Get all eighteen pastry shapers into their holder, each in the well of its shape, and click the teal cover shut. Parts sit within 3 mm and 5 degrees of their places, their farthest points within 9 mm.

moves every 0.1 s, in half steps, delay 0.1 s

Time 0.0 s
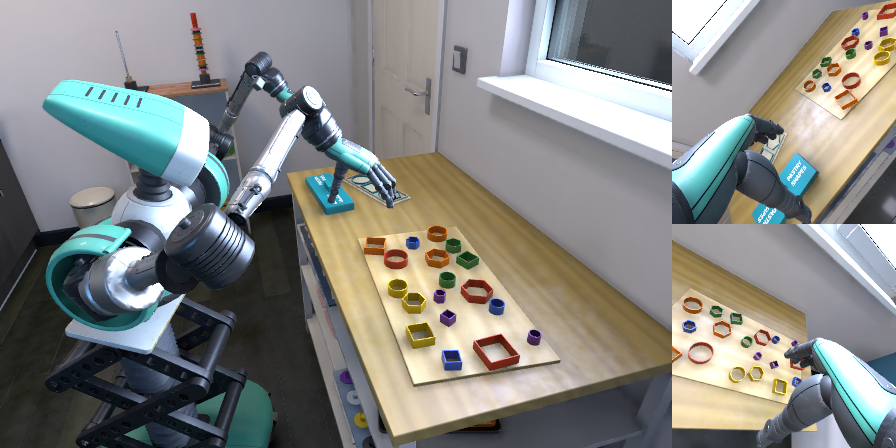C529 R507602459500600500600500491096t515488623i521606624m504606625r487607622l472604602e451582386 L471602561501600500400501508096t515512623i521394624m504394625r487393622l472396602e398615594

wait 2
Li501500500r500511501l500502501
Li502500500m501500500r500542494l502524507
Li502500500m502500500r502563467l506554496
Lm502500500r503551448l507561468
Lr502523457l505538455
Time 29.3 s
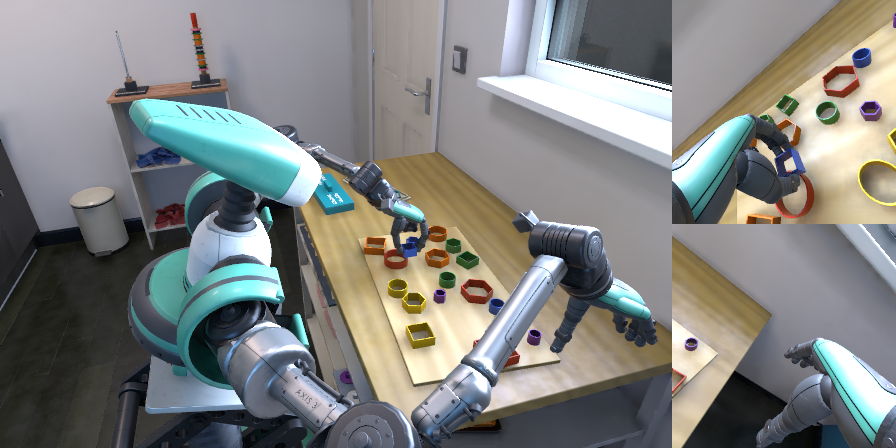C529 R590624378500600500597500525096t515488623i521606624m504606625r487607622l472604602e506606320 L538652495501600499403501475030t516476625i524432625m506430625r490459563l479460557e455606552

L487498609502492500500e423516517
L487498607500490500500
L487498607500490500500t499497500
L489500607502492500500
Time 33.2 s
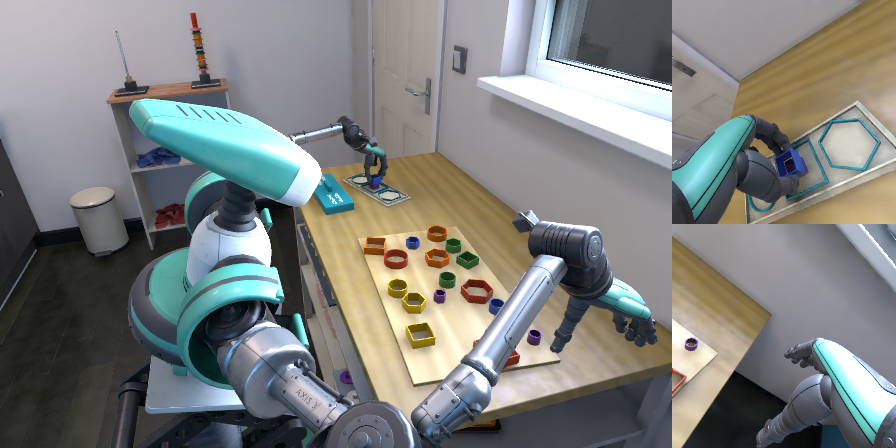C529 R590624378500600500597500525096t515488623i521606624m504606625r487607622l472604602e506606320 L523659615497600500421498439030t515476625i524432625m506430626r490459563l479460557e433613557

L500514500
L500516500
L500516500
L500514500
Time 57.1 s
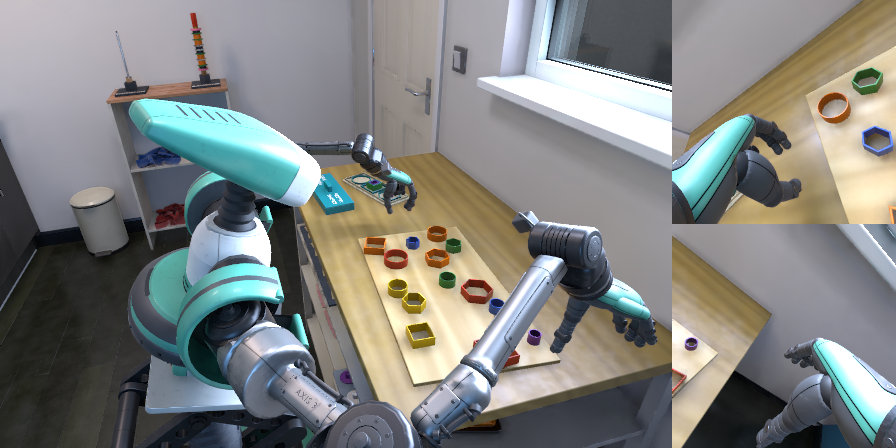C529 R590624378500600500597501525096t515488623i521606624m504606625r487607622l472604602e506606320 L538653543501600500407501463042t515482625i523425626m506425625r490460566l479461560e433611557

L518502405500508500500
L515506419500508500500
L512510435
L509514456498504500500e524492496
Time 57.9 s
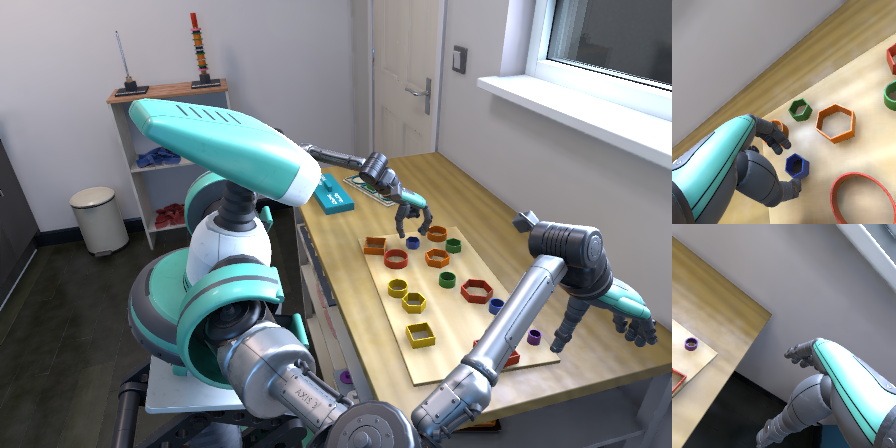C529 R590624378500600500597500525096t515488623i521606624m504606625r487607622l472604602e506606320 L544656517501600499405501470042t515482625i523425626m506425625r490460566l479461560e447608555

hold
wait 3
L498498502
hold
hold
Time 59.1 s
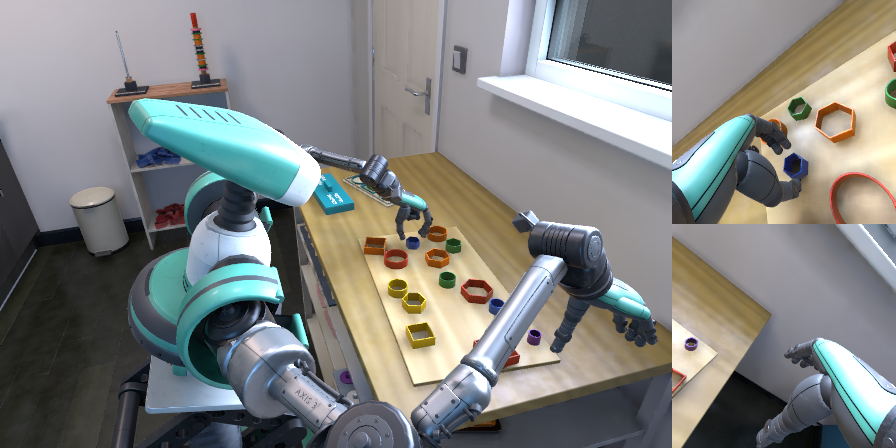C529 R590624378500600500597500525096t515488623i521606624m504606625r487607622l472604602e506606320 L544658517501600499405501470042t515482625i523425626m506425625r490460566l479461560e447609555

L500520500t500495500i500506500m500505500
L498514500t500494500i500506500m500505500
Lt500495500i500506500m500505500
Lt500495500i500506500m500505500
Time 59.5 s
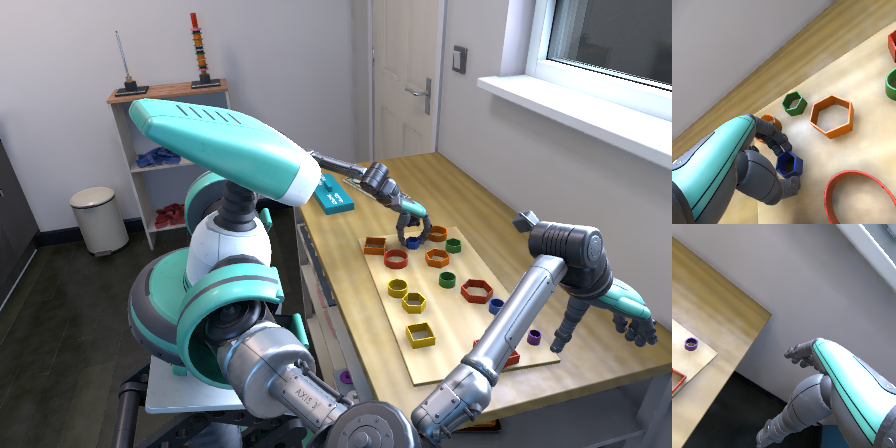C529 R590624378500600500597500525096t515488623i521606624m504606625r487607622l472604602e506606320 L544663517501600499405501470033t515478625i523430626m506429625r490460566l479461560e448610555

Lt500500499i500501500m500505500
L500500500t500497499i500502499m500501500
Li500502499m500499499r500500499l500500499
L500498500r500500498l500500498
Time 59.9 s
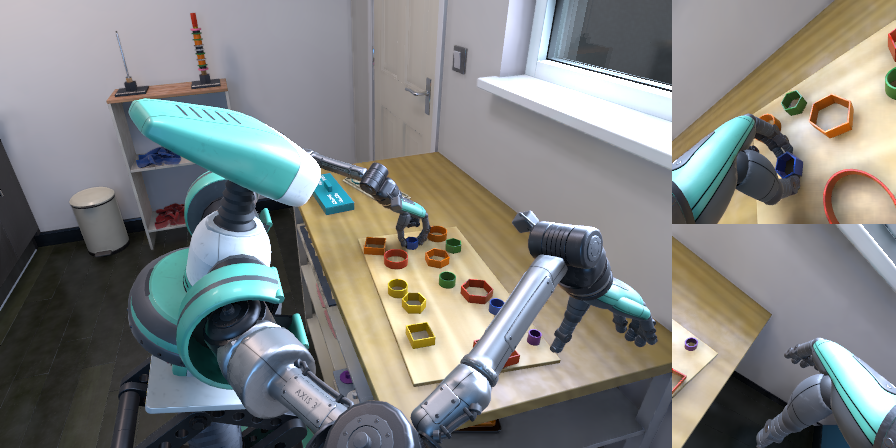C529 R590624378500600500597500525096t515488623i521606624m504606625r487607622l472604602e506606320 L544663517501600499405501470030t515478624i524433626m506433626r490460566l479461560e448610555

L500486500
L500474502
L499460512
L496452526500502500500
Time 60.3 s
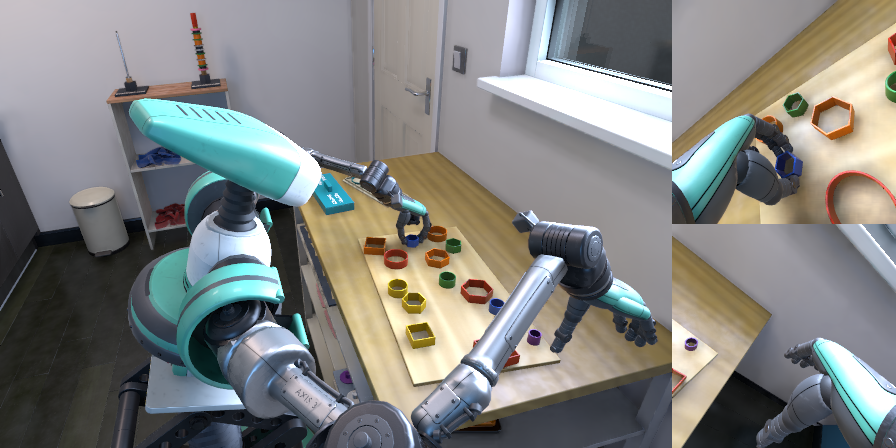C529 R590624378500600500597500525096t515488623i521606624m504606625r487607622l472604602e506606320 L544661517501600499405501470030t515477624i524433626m506431625r490460564l478461558e447610555

L494458556502506500500
L490474584500508500500
L489488604500510500500
L489496609500510500500
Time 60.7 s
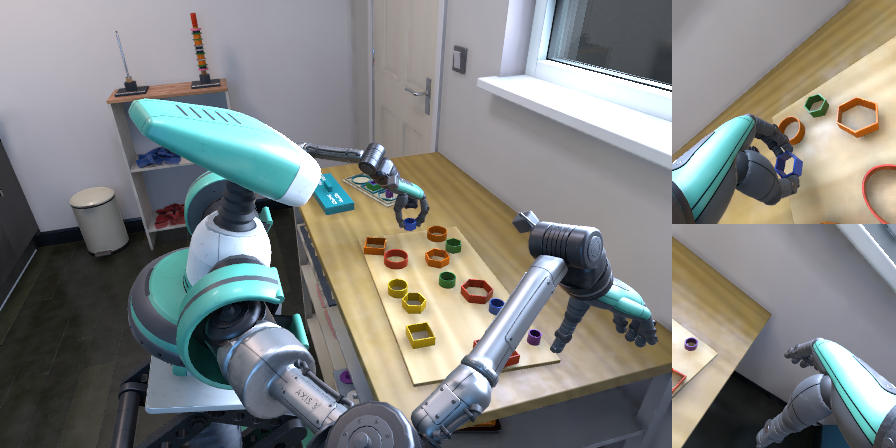C529 R590624377500600500597500525096t515488623i521606624m504606625r487607622l472604602e506606320 L543653528501600500404501473030t515477624i524433626m507431625r490460564l478461558e441610556

L489498611500510500500
L487500611500508500500
L486500613502508500500
L488498613502510498500e486500501
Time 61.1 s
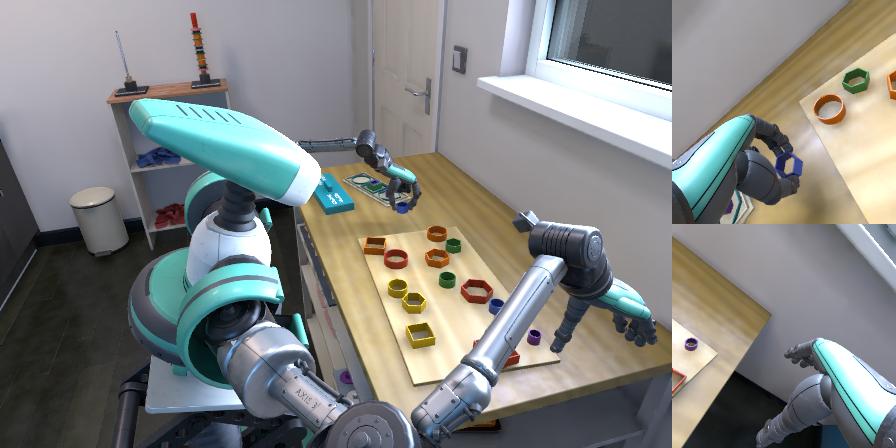C529 R590624378500600500597500525096t515488623i521606624m504606625r487607622l472604602e506606320 L540653552500600500402500480030t515477624i524433626m507431625r490460564l478461558e433612557

L488498613502510498500e496494502
L489498611500510500500
L489500606500510500500
L489502600502508500500
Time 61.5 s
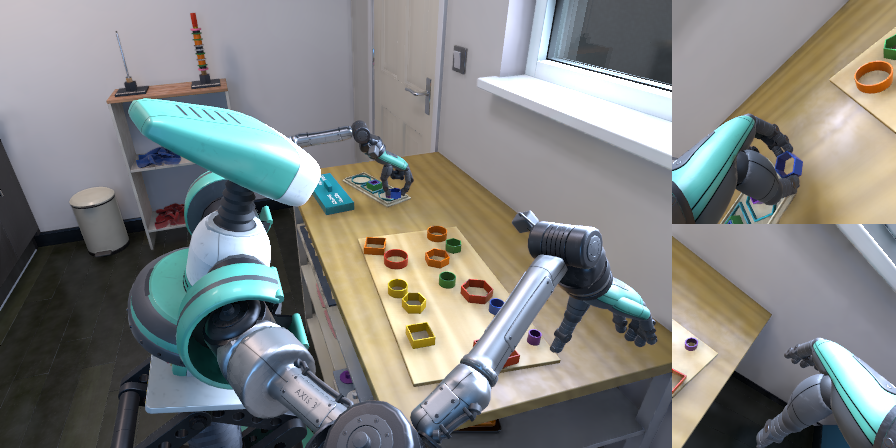C529 R590624378500600500597500525096t515488623i521606624m504606625r487607622l472604602e506606320 L537653575500600500401500487030t515477624i524433626m507431625r490460564l478461558e432612557

L490504588502508500500
L491510570502506500500
L495514548502504498500
L496514530
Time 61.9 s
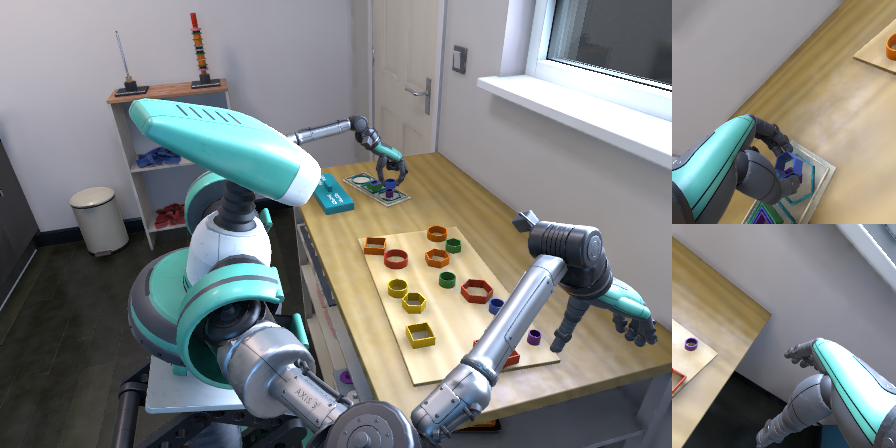C529 R590624378500600500597500525096t515488623i521606624m504606625r487607622l472604602e506606320 L535654594500600500400500493030t515477624i524433626m507431625r490460564l478461558e437612556

L499508514
hold
hold
hold
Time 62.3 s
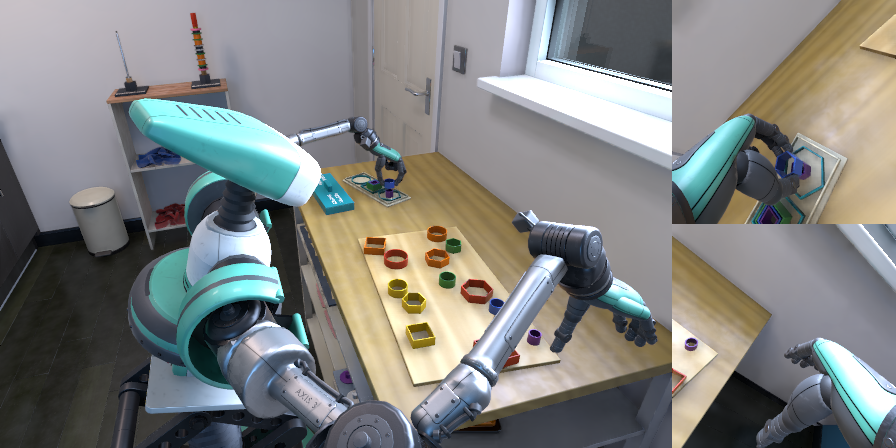C529 R590624378500600500597500525096t515488623i521606624m504606625r487607622l472604602e506606320 L535656598501600500400501493030t515477624i524433626m507431625r490460564l478461558e439612556

L498500500
hold
L500502500498498502500
L500506498498492502500
L500508498498490500500
L498508500496490500500
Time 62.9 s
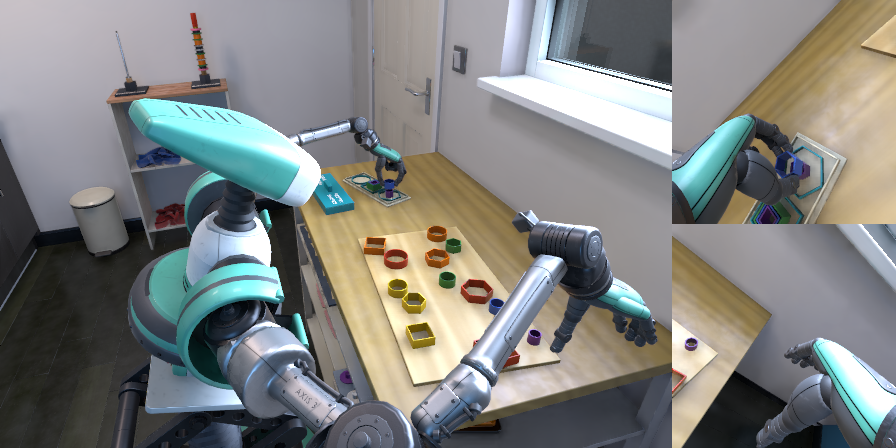C529 R590624378500600500597500525096t515488623i521606624m504606625r487607622l472604602e506606320 L535656598500600500400500491030t515477624i524433626m507431625r490460564l478461558e439612556

L500508500
L500508500
L500510500
L500512500
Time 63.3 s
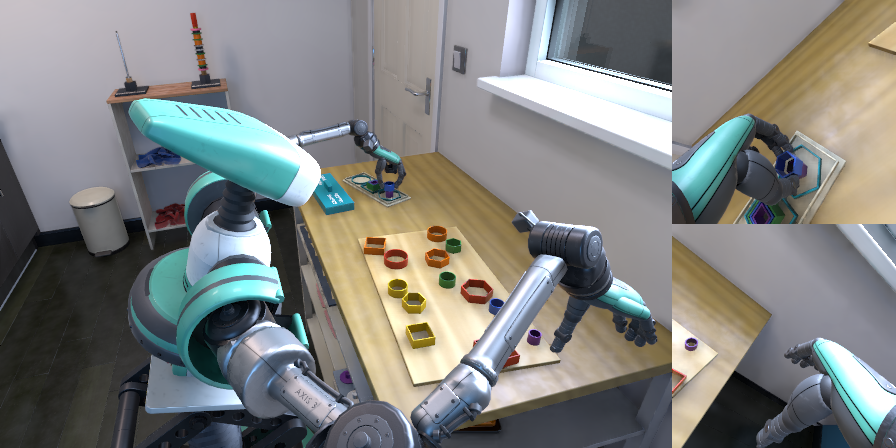C529 R590624378500600500597500525096t515488623i521606624m504606625r487607622l472604602e506606320 L535658598500600498401500487030t515477624i524433626m507431625r490460564l478461558e438613556

L500512500
L500514500
L500516500
L500516500
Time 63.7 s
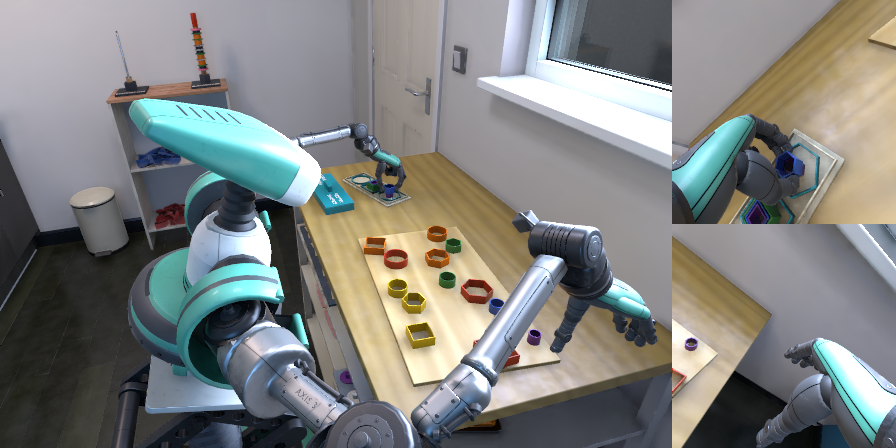C529 R590624378500600500597500525096t515488623i521606624m504606625r487607622l472604602e506606320 L535661598500600498401500487030t515477624i524433626m507431625r490460564l478461558e438613556

L500512500
L500510500
L498508500
hold
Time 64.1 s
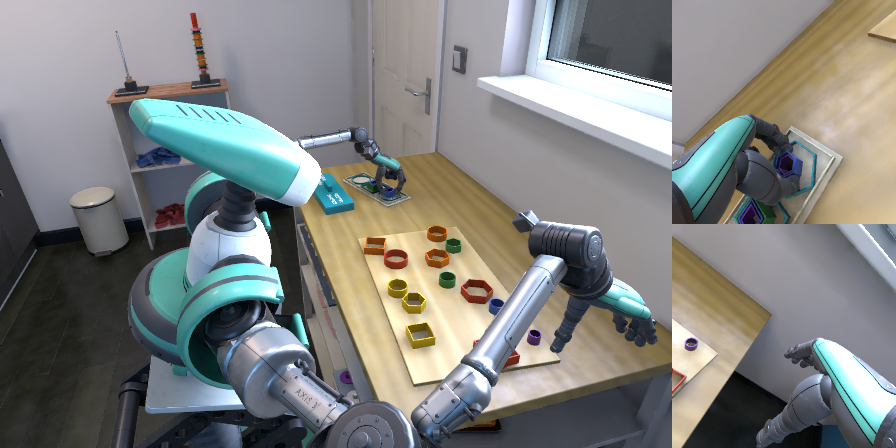C529 R590624378500600500597500525096t515488623i521606624m504606625r487607622l472604602e506606320 L535664598500600498401500487030t515477624i524433626m507431625r490460564l478461558e439614556

L500502500t502496500m500501500
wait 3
L500500500t501497500
Lt500499500i500501500
Lt500501500i500499500m500499500
Lt500501500i500498500m500498500
Lt500502500i500498500m500497500
L500496500t500503500i500497500m500497500
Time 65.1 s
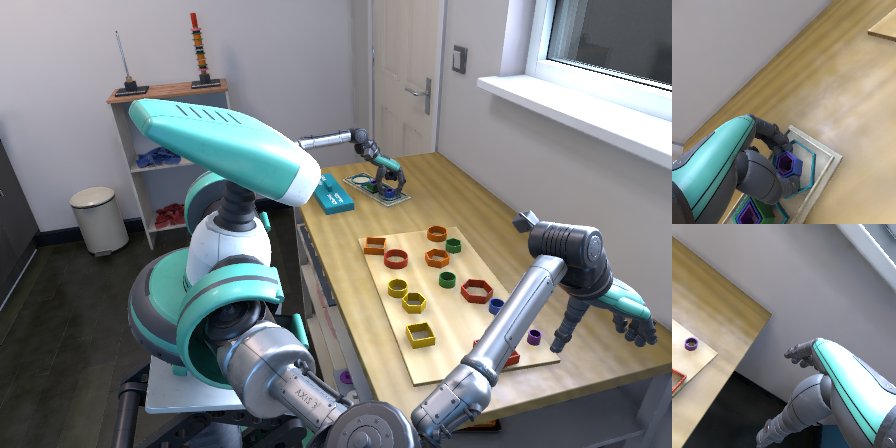C529 R590624378500600500597500525096t515488623i521606624m504606625r487607622l472604602e506606320 L535665598500600498401500487032t515478625i524432626m507430625r490460564l478461558e439614556

L500486500t500505500i500494500m500495500r500500501
L500474498t500501500i500497500m500499500l500500501
L503460490t500504499i500493499m500495500r500500502
L508448476500504500500t500504499m500496500l501500501e498482500
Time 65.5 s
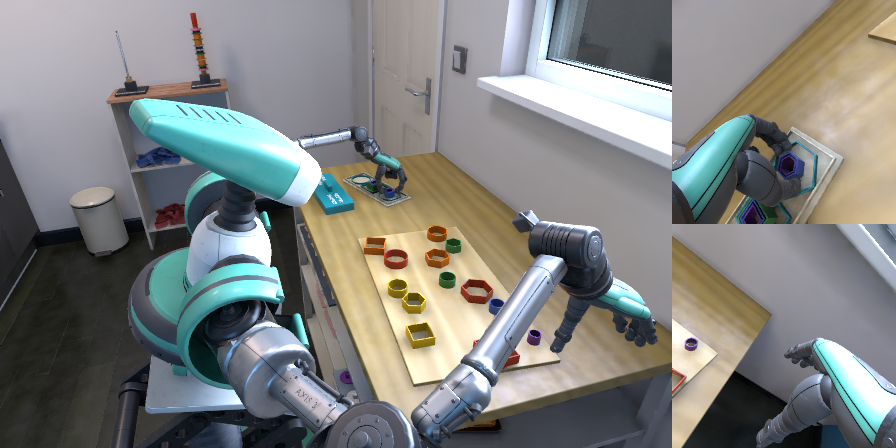C529 R590624378500600500597500525096t515488623i521606624m504606625r487607622l472604602e506606320 L535662598500600498401500487040t515481625i524427626m507426625r490460564l478461558e439614556

L519452449502506500500i500495500m500496500l501500501
L531466422500508500500
L538486404500510500500
L541494396500510500500
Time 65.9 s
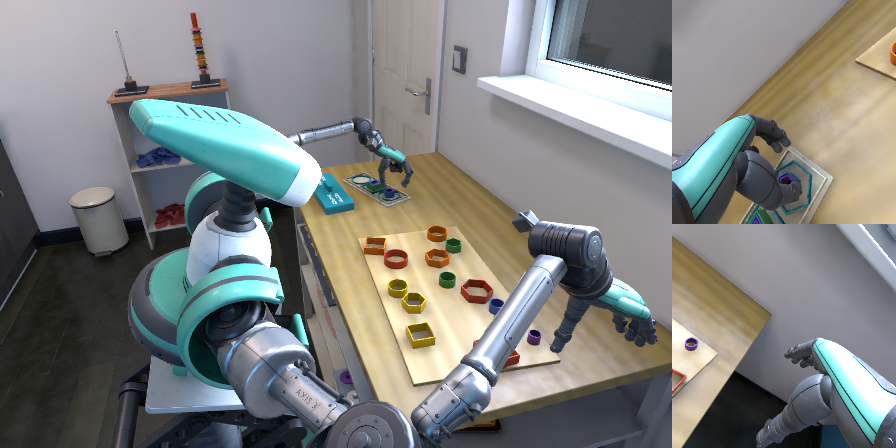C529 R590624378500600500597500525096t515488623i521606624m504606625r487607622l472604602e506606320 L539654588500600498400500490049t515485624i524421625m507422625r490460566l479461559e438611556

L541500394500510500500
L541500394500510500500e524490498
L543500395500512500500e532484494
L543500395500510500500
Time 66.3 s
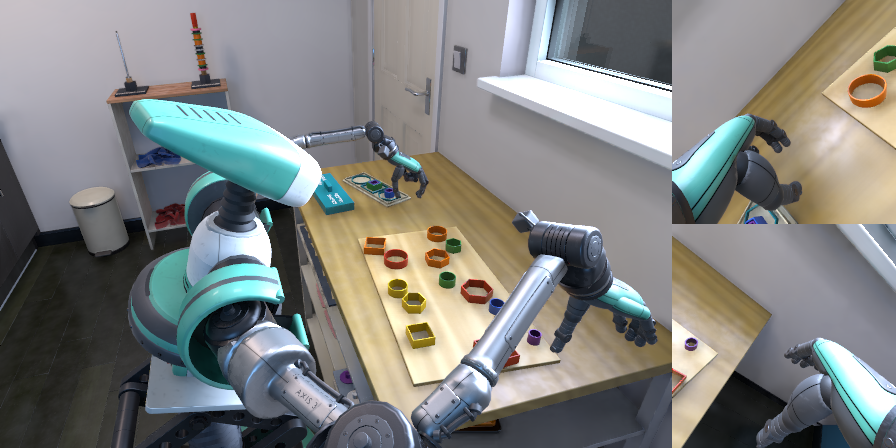C529 R590624378500600500597500525096t515488623i521606624m504606625r487607622l472604602e506606320 L548653566500600499400500498049t515485624i524421625m507422625r490460566l479461559e441610556

L541500394500510500500
L539502394500510500500
L543498395500510498500
L543500397500510498500e551486483
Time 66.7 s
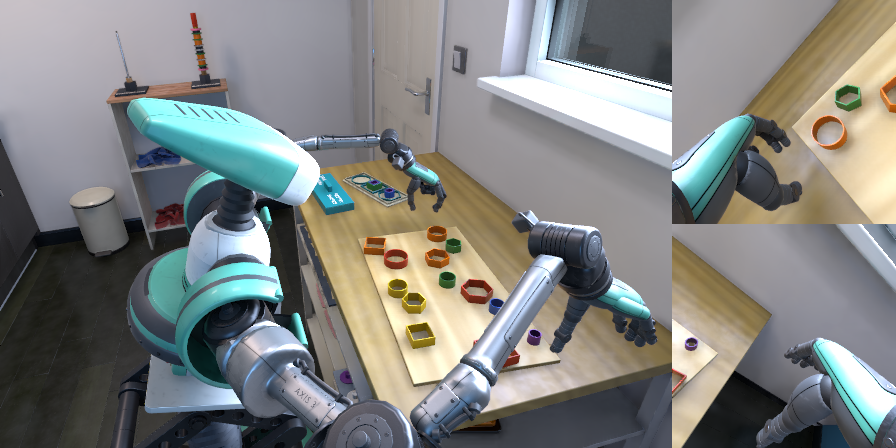C529 R590624378500600500597500525096t515488623i521606624m504606625r487607622l472604602e506606320 L557653544500600499400500505049t515485624i524421625m507422625r490460566l479461559e450608554

L541500400500510500500e553484480
L536500406500510500500e554488478
L531504420500508500500e545494479
L524512435500506500500e539498481
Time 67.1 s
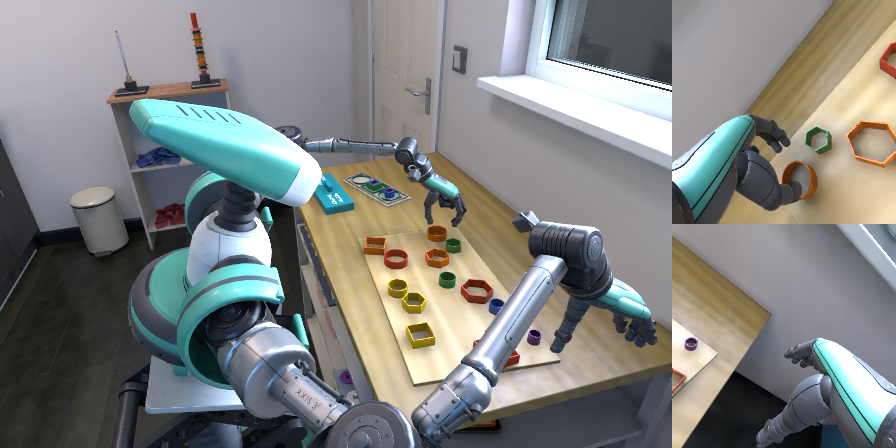C529 R590624378500600500597500525096t515488623i521606624m504606625r487607622l472604602e506606320 L566653523500600500401500513049t515485624i524421625m507422625r490460566l479461559e461605550

L517514455500504500500e527500486
L512512473498504498500
L505508488
hold
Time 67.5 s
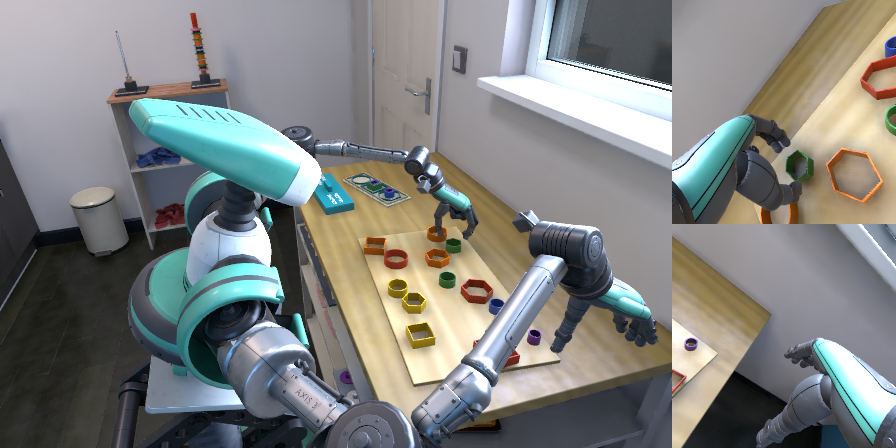C529 R590624378500600500597500525096t515488623i521606624m504606625r487607622l472604602e506606320 L571656512500600500401500516049t515485624i524421625m507422625r490460566l479461559e468605546

hold
hold
L500510502502500500500
L498522504
L498528502
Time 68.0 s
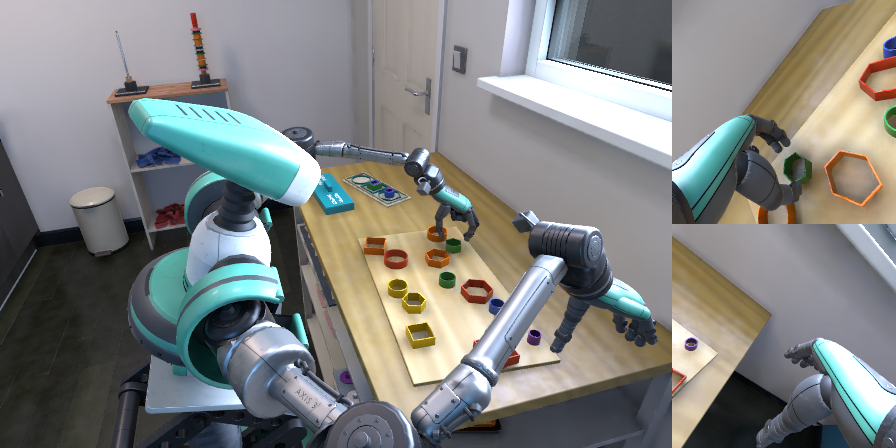C529 R590624378500600500597500525096t515488623i521606624m504606625r487607622l472604602e506606320 L571657512501600500401501517049t515485624i524421625m507422625r490460566l479461559e468606546

L498526502t500497500i500503500m500503500
L500520500t500495500i500505500m500505500
L500512500i500505500
L500504500t500496500i500505500m500505500
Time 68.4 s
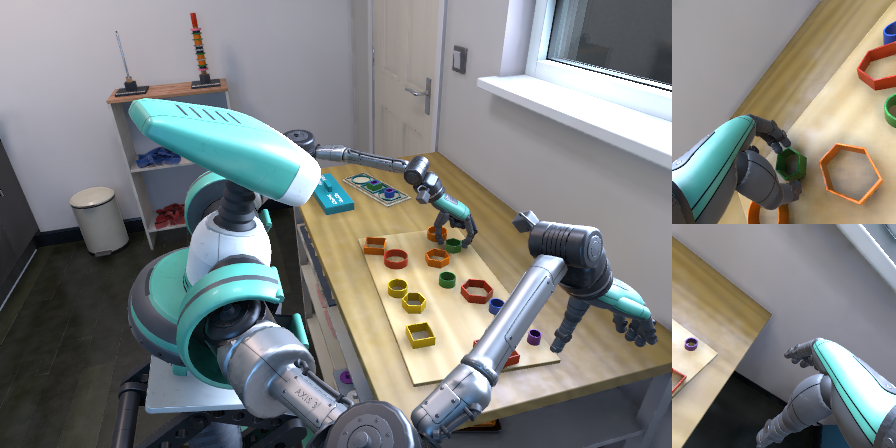C529 R590624378500600500597500525096t515488623i521606624m504606625r487607622l472604602e506606320 L571662512501600500401501517044t515483624i524423625m507424625r490460566l479461559e468608547

Lt500497500i500505500m500505500
Lt500497500i500505500m500505500
Lt501500500i499501500m499500500
Lt500498500r500500499l500500499
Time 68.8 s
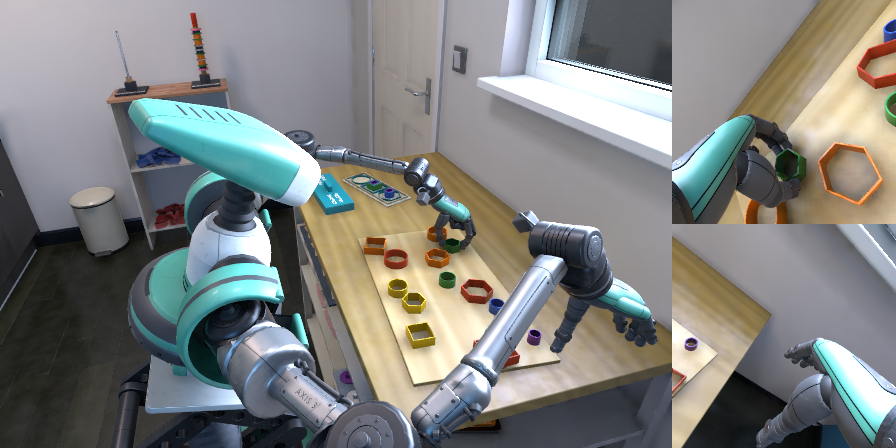C529 R590624378500600500597500525096t515488623i521606624m504606625r487607622l472604602e506606320 L571663512501600500401501517037t515481624i524429626m507429625r490460566l479461559e468608547

L500498500r500499498
L500488500t500497500i500502500m500502500l500500498
L498474500
L495458510500498500500r500500499
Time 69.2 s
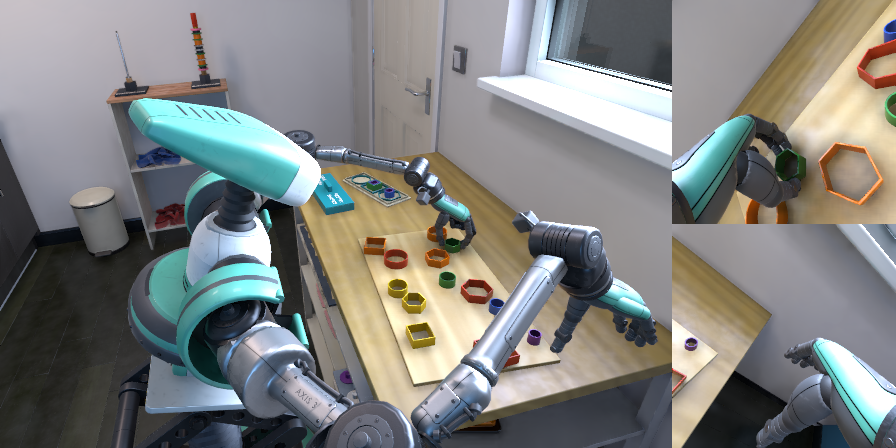C529 R590624378500600500597501525096t515488623i521606624m504606625r487607622l472604602e506606320 L571662512501600500401501517038t515481624i523428626m506428625r490459564l478461558e468608547

L490452525
L478460553500496502500m500501499e469488514
L467474578500494502500e453492521
L460488596500492500500
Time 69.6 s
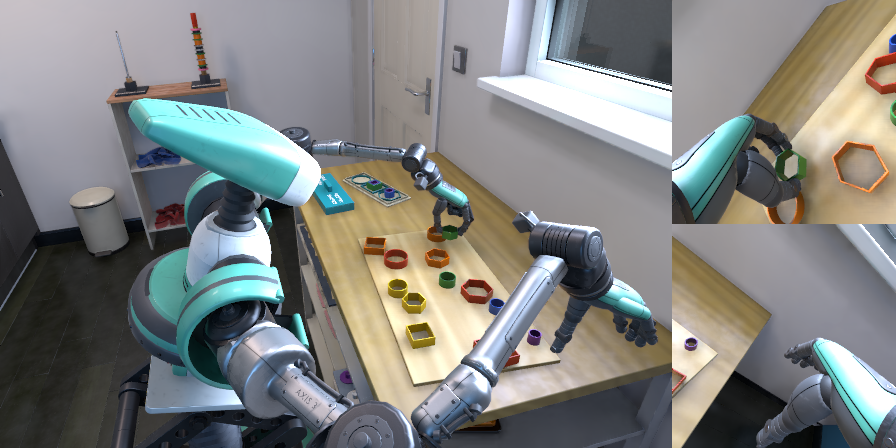C529 R590624377500600500597500525096t515488623i521606624m504606625r487607622l472604602e506606320 L568654518500600500401500515037t515481625i524429626m506429626r490460564l478461557e464606548

L457494601500492500500
L457500603500492500500
L457500603500492500500
L457498603500492500500
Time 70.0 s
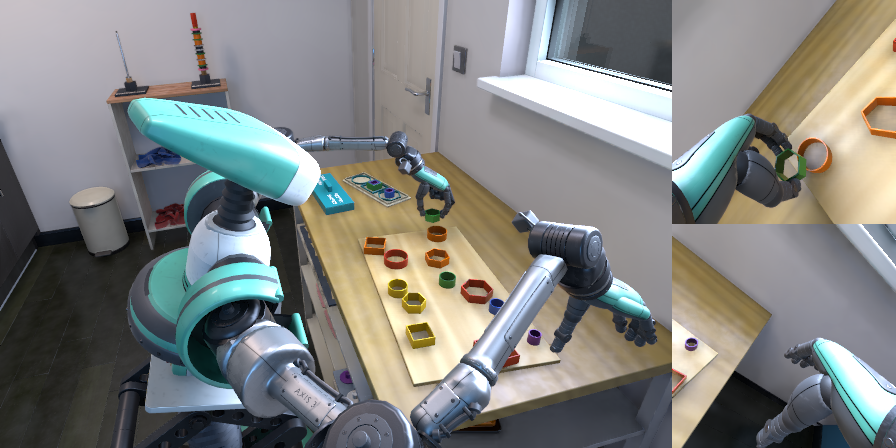C529 R590624378500600500597500525096t515488623i521606624m504606625r487607622l472604602e506606320 L559652539500600500400500509038t515481625i524429626m506429625r490460563l478461557e453607553

L457498603502492500500e461502509
L459498606502492500500
L459498604500492500500
L457500603500494500500
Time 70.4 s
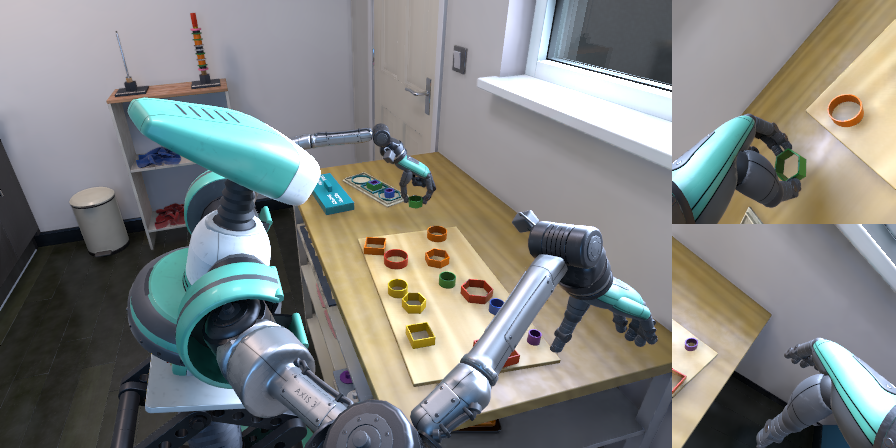C529 R590624378500600500597500525096t515488623i521606624m504606625r487607622l472604602e506606320 L550652561500600500400500503038t515481625i524429626m506429625r490460563l478461557e443609555

L457498603500494500500
L459500600500492500500
L462500594502492500500
L469504580502494500500
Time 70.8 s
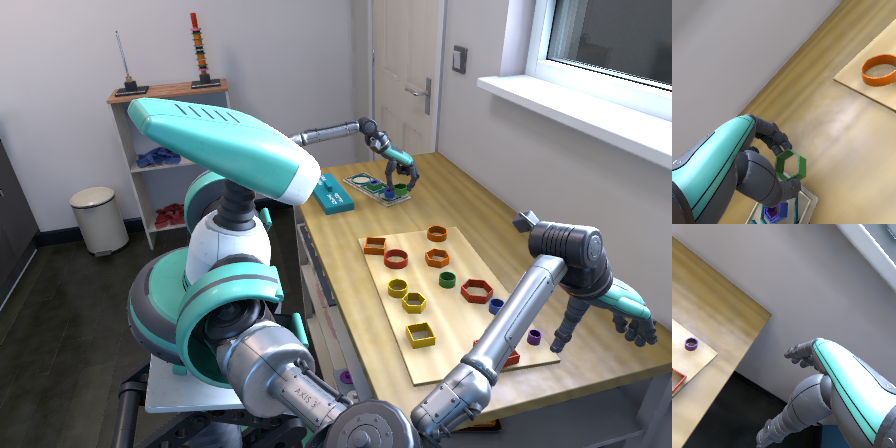C529 R590624378500600500597500525096t515488623i521606624m504606625r487607622l472604602e506606320 L541652582500600500400500498038t515481625i524429626m506429625r490460563l478461557e439611556

L474510564500494500500
L483514543
L488514527
L495508512
